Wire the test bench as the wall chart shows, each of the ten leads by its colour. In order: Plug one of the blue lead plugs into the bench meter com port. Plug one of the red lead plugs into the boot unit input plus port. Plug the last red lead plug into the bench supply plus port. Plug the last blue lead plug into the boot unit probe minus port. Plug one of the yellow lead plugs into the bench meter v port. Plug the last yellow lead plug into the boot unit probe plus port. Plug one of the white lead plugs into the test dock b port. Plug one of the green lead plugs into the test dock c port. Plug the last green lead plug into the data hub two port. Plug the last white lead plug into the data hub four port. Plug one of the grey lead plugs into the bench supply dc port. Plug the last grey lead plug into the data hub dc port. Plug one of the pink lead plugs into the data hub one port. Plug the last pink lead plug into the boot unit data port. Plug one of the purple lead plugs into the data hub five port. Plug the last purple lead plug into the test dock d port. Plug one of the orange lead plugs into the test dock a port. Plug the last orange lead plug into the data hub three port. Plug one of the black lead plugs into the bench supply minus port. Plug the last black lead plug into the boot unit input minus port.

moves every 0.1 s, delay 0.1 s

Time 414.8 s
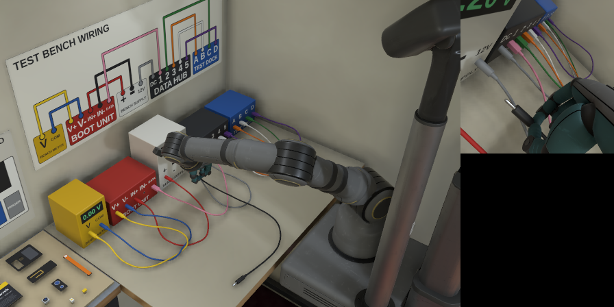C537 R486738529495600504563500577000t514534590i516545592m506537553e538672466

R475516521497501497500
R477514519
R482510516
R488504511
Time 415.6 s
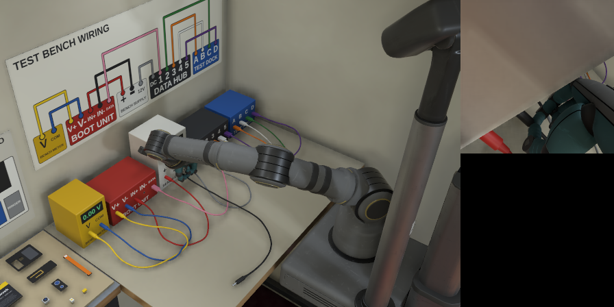C537 R476743537499600501564500577000t514534590i516545592m506537553e530682477

R496499504
R496499504
R497499504
R497499503
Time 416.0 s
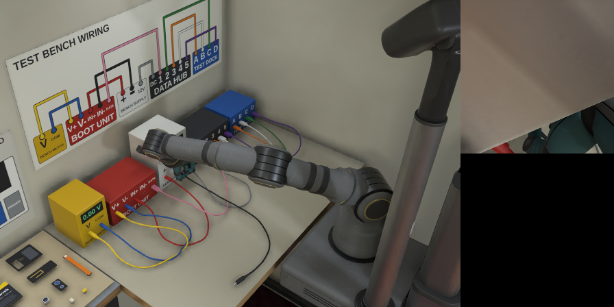C537 R475743538499600501564500577000t514534590i516545592m506537553e529683478

hold
hold
R499500502
hold
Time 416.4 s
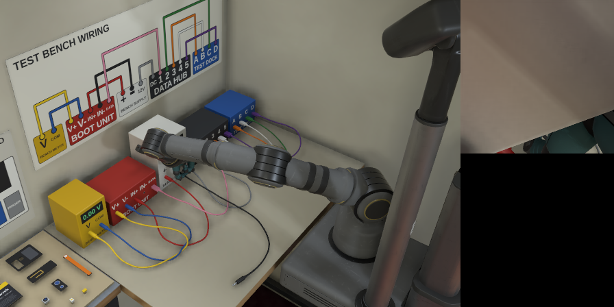C537 R475743538499600501564500577000t513534590i516545592m506537553e529684479

hold
hold
R497499501500504500500
R495499501500507500500
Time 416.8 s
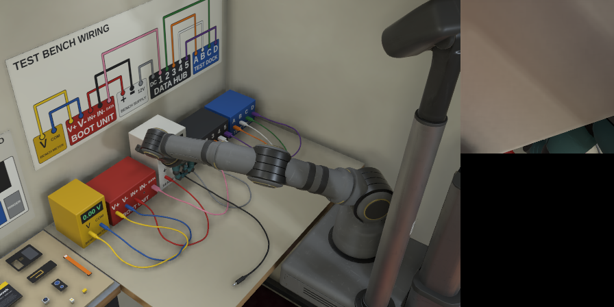C537 R474743538499600501565500576000t513534590i516545592m506537553e529684479

R494500502500507500500
R493500503
R493500505
R492500506
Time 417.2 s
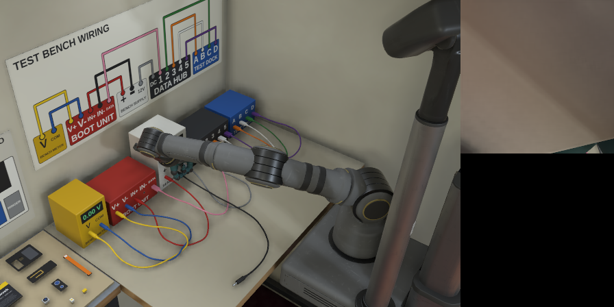C537 R473743538499600501569500572000t513535590i516545592m506537553e527688483

R492500507t506522482i506478481m500500499
R491500506
hold
hold
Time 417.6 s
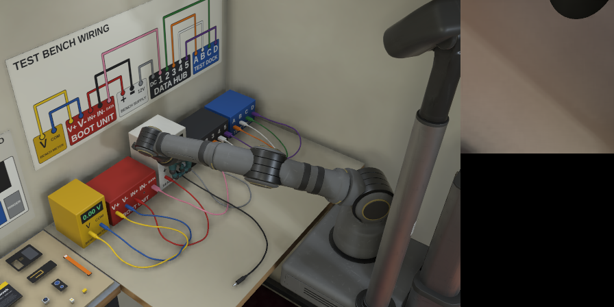C537 R472743539499600501570500572000t513535590i516546592m506537553e527690485

R497500503500497501500
R500500502500495501500
R503499501500494501500
R505499501500494500500
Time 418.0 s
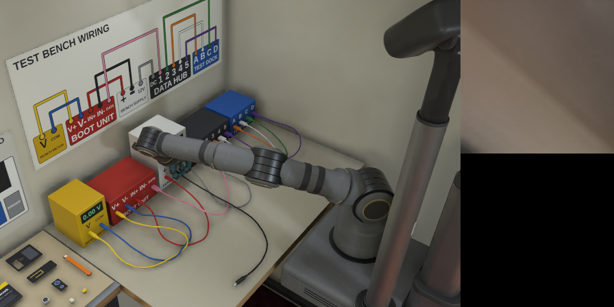C537 R472743539498600501568500573000t513535590i516545592m506537552e527689484

R504499500500495500500
hold
Rt505520485i505480484
Rt505522483i505478482
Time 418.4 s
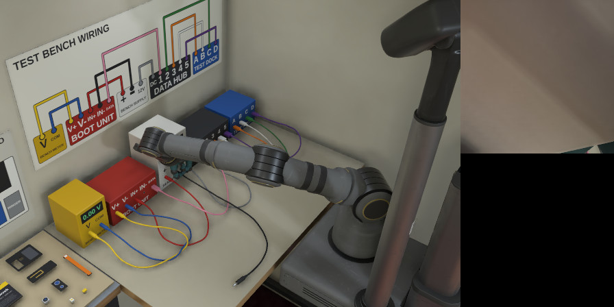C537 R473743539498600501564501577000t514535590i516545592m506537552e528685481

Rt505523482i506478481
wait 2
Rt504517488i504483487m500500502
Rt501504495i501495495m500500505
Rt501495500i500505499m500498507
Rt500494500i499507500m500499508
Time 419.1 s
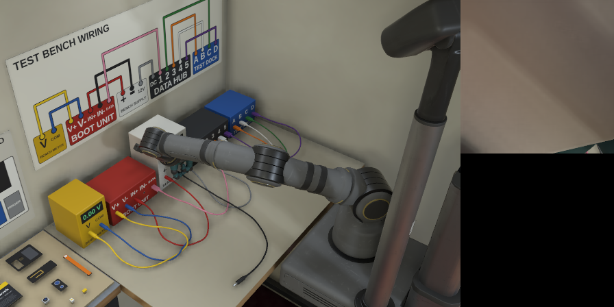C537 R473743539498600501564500577000t515533590i516545592m506537556e528685481

Rt500494501i499507501
Ri500504500
Rt500499500i500501500
R501499501i500499500
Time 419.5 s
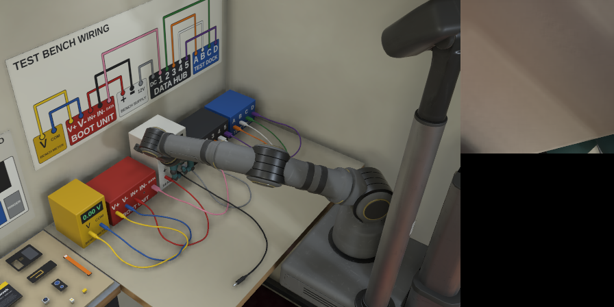C537 R473743539498600501564500577004t515527590i515552592m506536562e528685480

R501498501
R502495500
R505487497
R508478492500498500500
R513471477500490500500
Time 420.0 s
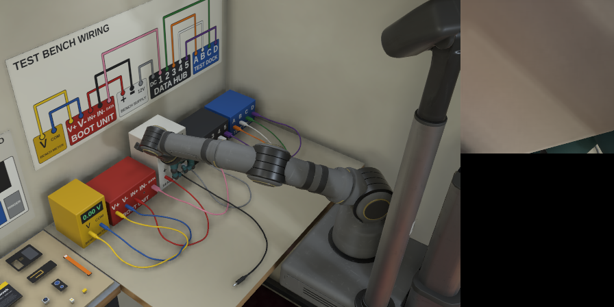C537 R474740538498600501564500577004t515528590i515551592m506536562e529683479

R519469461500481501500
R525472442500470501500
R530478430499463501500
R532484423499459500500
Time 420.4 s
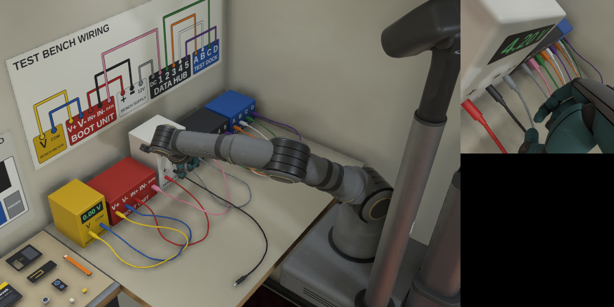C537 R480731524496600501543501590003t515528590i515551592m506536562e542667465

R533491420498457500500
R533497419498456500500e580456489
R533502419498456500500
R533508419498456500500
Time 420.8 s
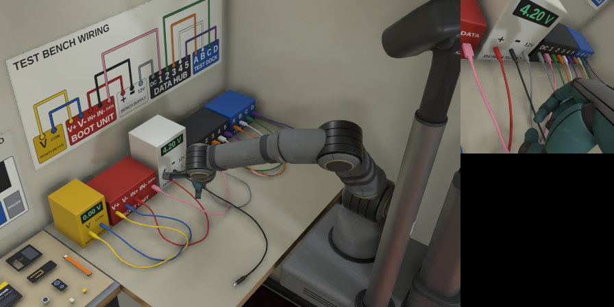C537 R490729499496600498499502600003t515528590i515551592m506536562e567652459

R533513419498457500500
R532519419498457499500
R531523422498458499500
R527523431498463499500
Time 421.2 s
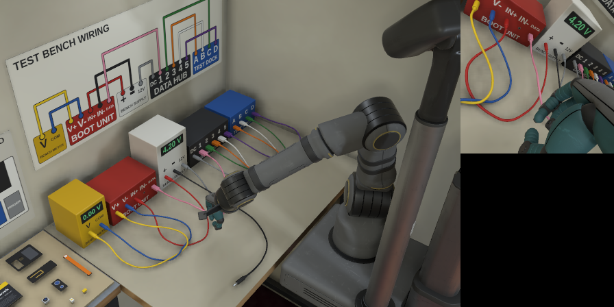C537 R500733475497600495455503589003t515528590i515551592m506536562e581645468

R523520443498469499500
R515514463498480499500
R508507480
hold
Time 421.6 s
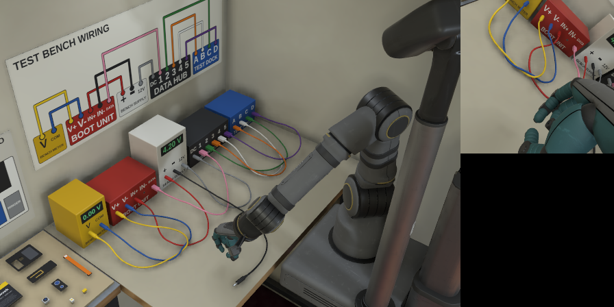C537 R506739460500600493433505574003t515528590i515551592m506536562e583644472

R501500498499498500500
hold
hold
hold
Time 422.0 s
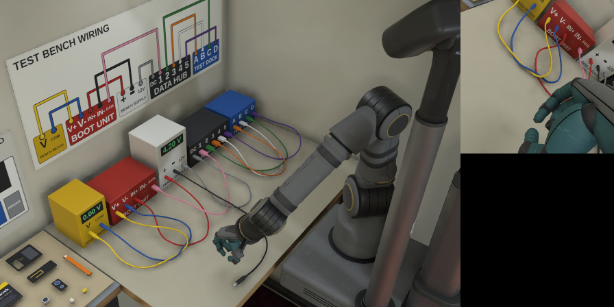C537 R506739459500600493432505573003t515528590i515551592m506536562e583644473

B499500500
B491500500
B477500499
B466500498
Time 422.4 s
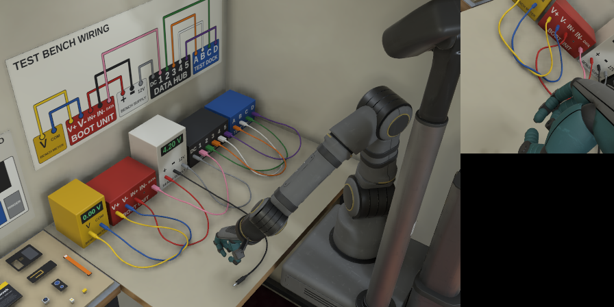C537 R508739458500600492432506573003t515528590i515551592m506536562e584644472

B466500499
B479500499
B493495500
B500483500
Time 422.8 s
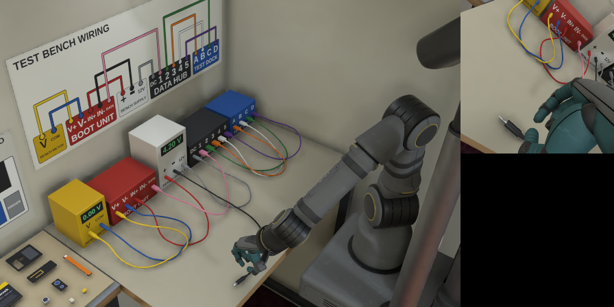C537 R517739452500600493432505573003t515528590i515551592m506536562e594644465

B501473500
B500472500
B500483500
hold
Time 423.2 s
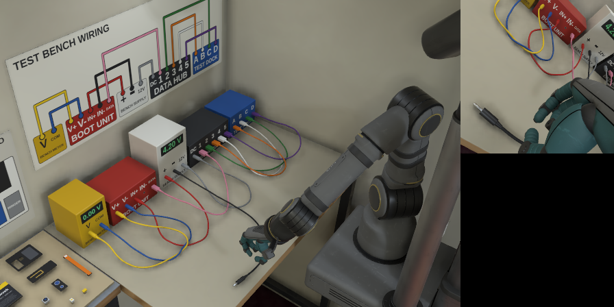C537 R523739460500600492432505573003t515528590i515551592m506536562e600644473

hold
hold
hold
R497505498t500498500i500501500
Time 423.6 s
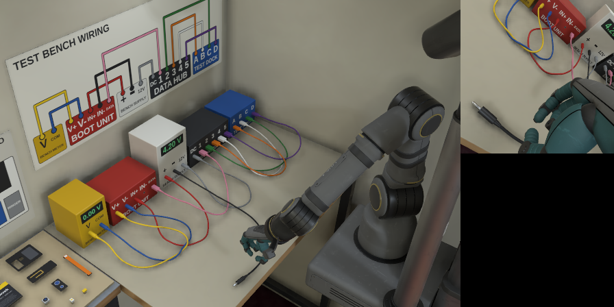C537 R523739460500600493432505573003t515528590i515551592m506536562e599644473

R493512495
R488521491500501500500i500501500
R486527489
R488529491
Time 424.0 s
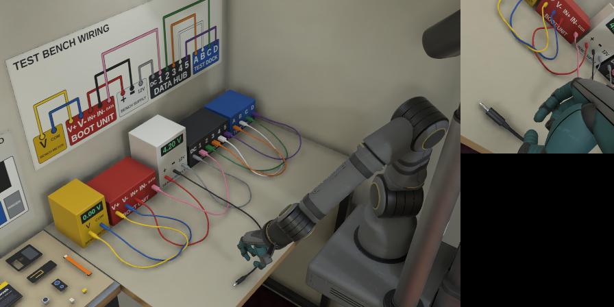C537 R520744457500600493432505573006t515526590i515552592m506536562e599647461

R492527495
R497521499
R499515500
R500509501
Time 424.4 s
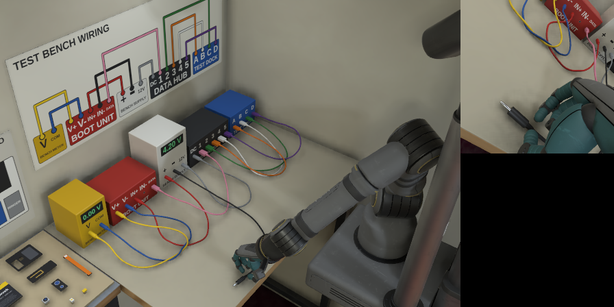C537 R518751456500600493433505574006t515526590i515552592m506536562e596650454

hold
hold
hold
Rt500503500i500498500
R500500501t500506500i500496500
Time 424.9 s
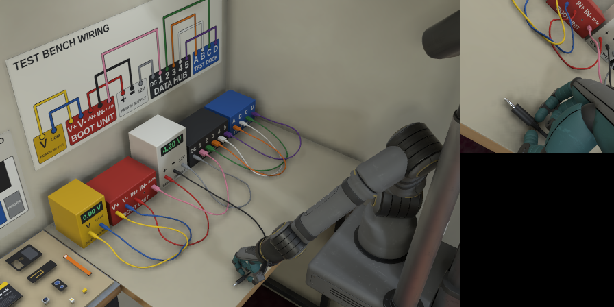C537 R518752456500600493432505574005t515526590i515552591m506536562e595651452

Rt500505500i500496500
Ri500496500
Rt500502500i500496501
Rt500502500i500496501
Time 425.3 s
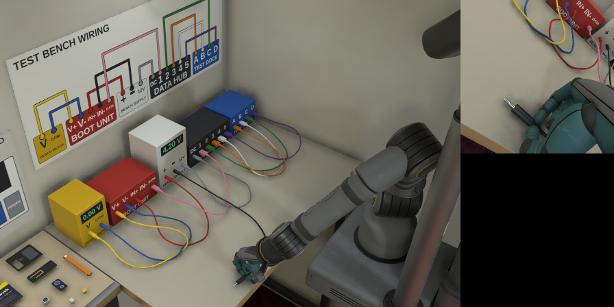C537 R518752456500600493432505574000t515531591i515548591m506536562e595651452

Rt500502498i500497498
Rt502513492i503488492m500500498
Rt504521486i505481485m500500497
Rt504522484i505480484
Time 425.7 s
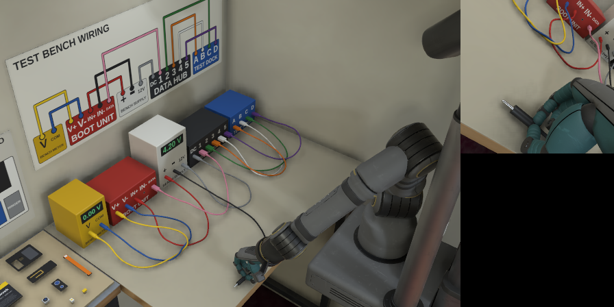C537 R518752456500600493432505574000t515533590i516545591m506536561e595651452

Rm500500497
R500500501
Rm500500497
Ri505480484
R500499501m500500497
R500494501
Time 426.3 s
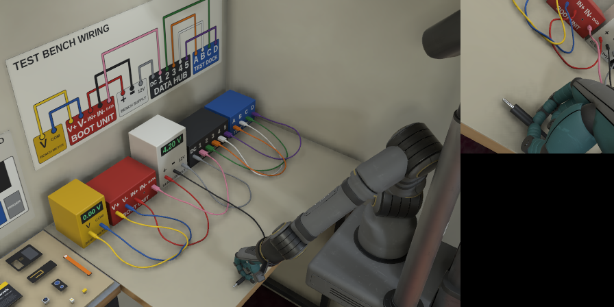C537 R518752456500600493432505574000t515533590i516545591m506536556e595651452

R500487503500501500500
R498477511500505500500t504522484m500501498
R497469522500511501500
R494463542500522501500
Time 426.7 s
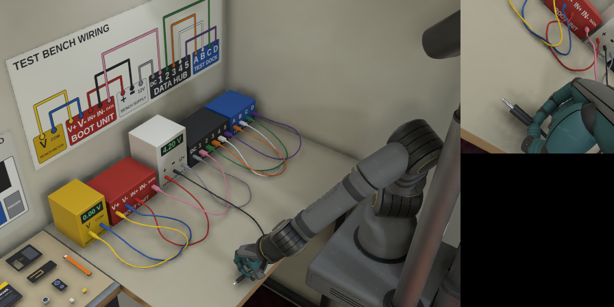C537 R518748457499600493434505575000t515533590i516545591m506537554e596649456

R491462560501531501500
R489464574501539501500
R489468581501543501500
R489475585502545501500
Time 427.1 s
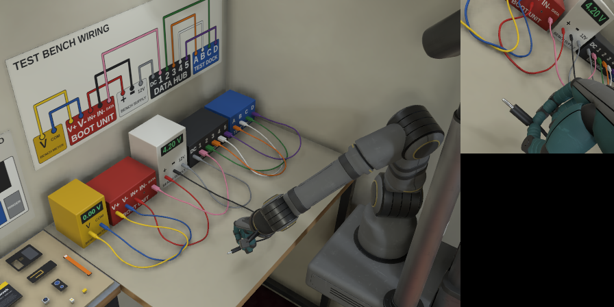C537 R515737474496600494460504592000t515534590i516545591m506537553e595647462

R489481586502546501500
R488490586502546500500
R487498586502546500500
R487506586502545500500
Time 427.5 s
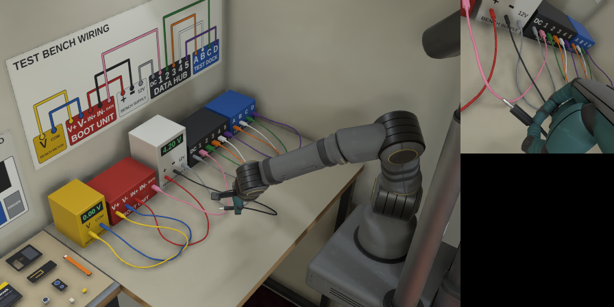C537 R511731499493600498508503600000t515534590i516545591m506537553e582653458

R488513585502544500500
R489517576502540500500
R492518564501533500500
R495514543501522500500
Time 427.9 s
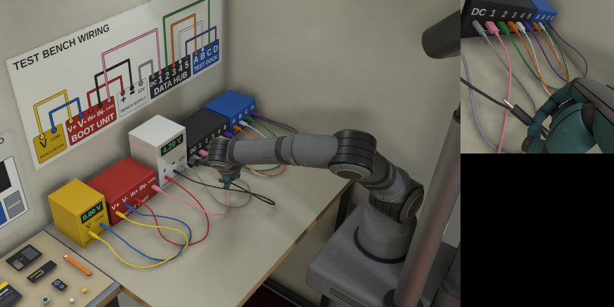C537 R507734524494600503551500586000t515534590i516545591m506537553e561665463

R498508525
hold
hold
hold
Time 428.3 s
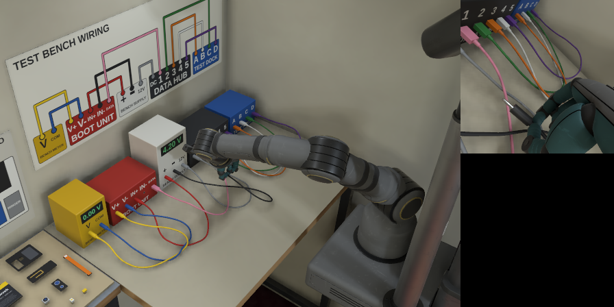C537 R506737532495600504563500578000t515534590i516545591m506537553e556669466

hold
B500501500
B499509501
B499520501
B498528502
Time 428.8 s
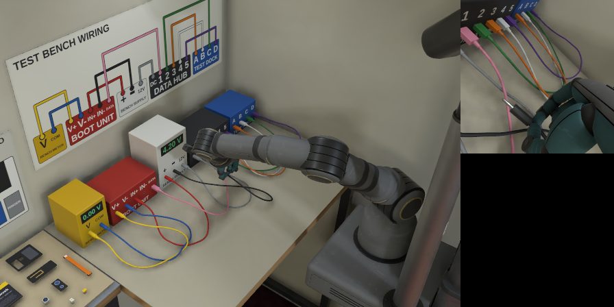C537 R505737531494600504563500578000t515534590i516545591m506537553e554669463

B499523501
B500513501
B505514500
B511526500
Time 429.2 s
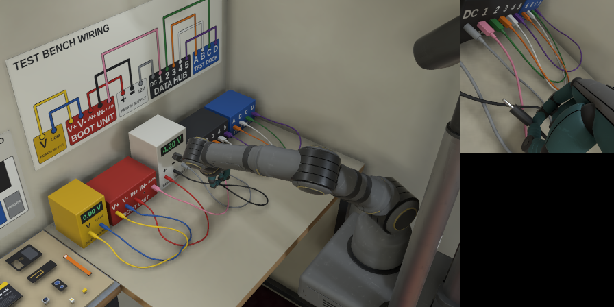C537 R499737523495600505563500578000t515534590i516545591m506537553e551669458

B516542500
B519552500
B521555500
B521553500
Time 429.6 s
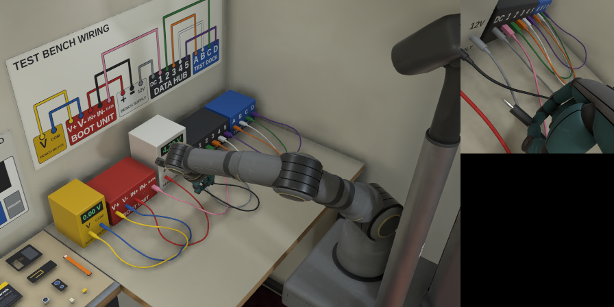C537 R487737516495600504563500578000t515534590i516545591m506537553e538669450

B518546500
B513534500
B507518500
hold
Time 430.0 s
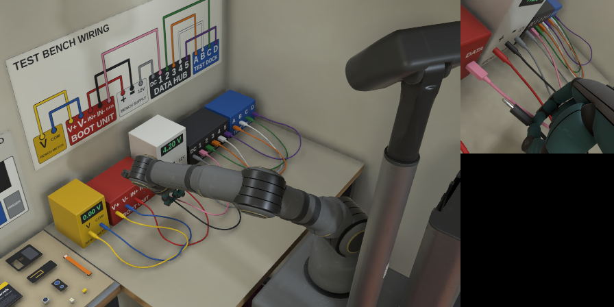C537 R469738505495600505563500578000t515534590i516545591m506537553e521669440

hold
hold
hold
hold
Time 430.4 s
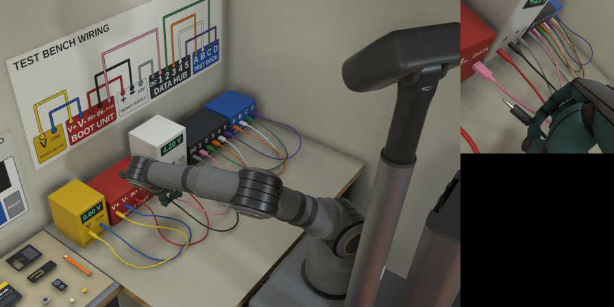C537 R468737505495600504563500578000t515534590i516545591m506537553e519669439

hold
R495504505
R489509510499501499500
R481515515
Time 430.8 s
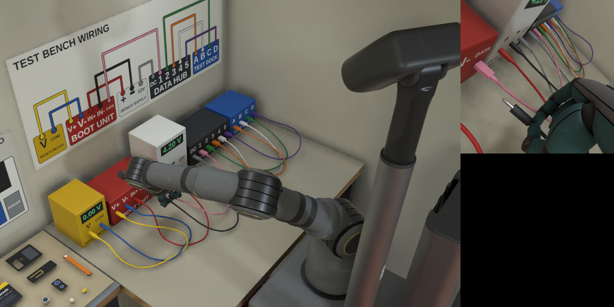C537 R468738505495600504563500578000t515534590i516545591m506537553e519669439

R477517519
R479514518
R483509515
R488504511
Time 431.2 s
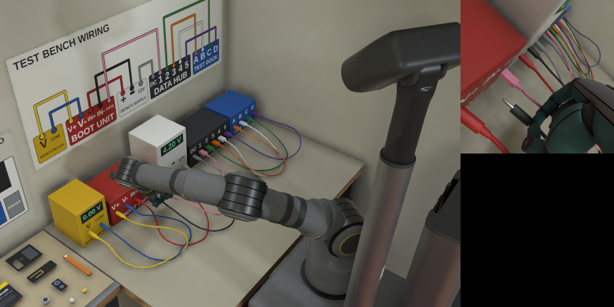C537 R461742510496600504563500577000t515534590i516545591m506537553e513676444

R491501508
R493500506
R495500505
R496500504
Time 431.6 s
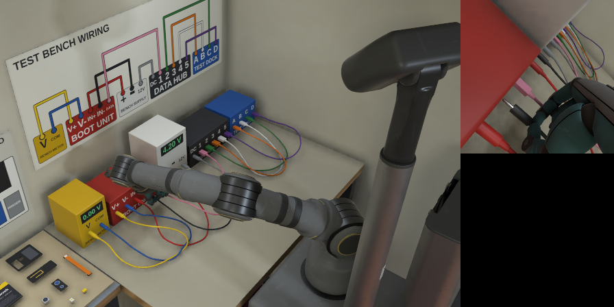C537 R458743512496600504563500577000t515534590i516545591m506537553e511679448

R497500504
R497499504
R497499504
hold
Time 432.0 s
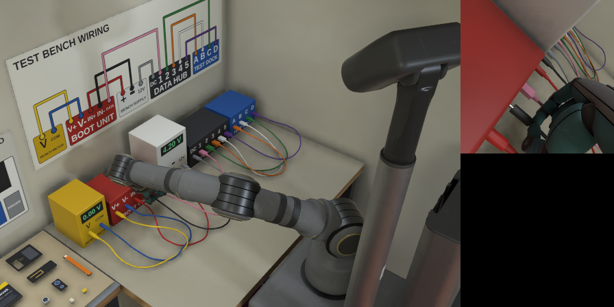C537 R457743513496600504563500577000t515534590i516545591m506537553e510680449

hold
hold
R499500502
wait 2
R496499502500504500500
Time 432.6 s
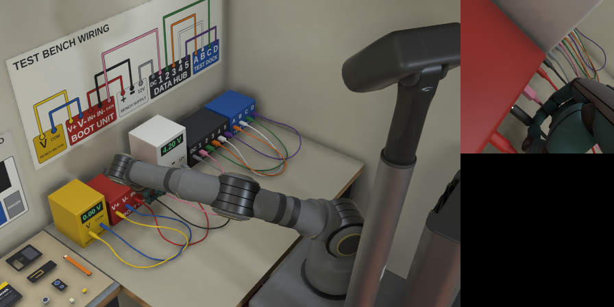C537 R457743513496600504563500577000t515534590i516545591m506537553e510681450

R494499502500508500500
R493500503
R494500504
R493500505
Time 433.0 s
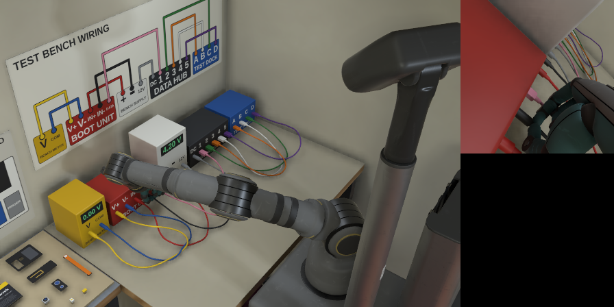C537 R456743513496600504568500574000t514534590i516545591m506537553e509683452

R492500506
R491500506t505522483i505479482
R491501506
hold
